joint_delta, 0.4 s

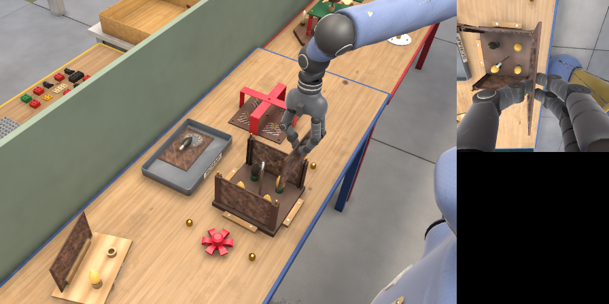R joints 144 56 -127 132 -76 32 -26, 533 -315 302, -6 8 -99, -99 -11 5, 0, tips 0 -12 176, 15 10 178, -15 10 178. Torso joints 637. Base. Camera 172 504 1161, 41 -56 -72, -79 -61 2

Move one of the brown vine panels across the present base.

R488494496490500507485500t500509496i500494498m500492497 B500500500
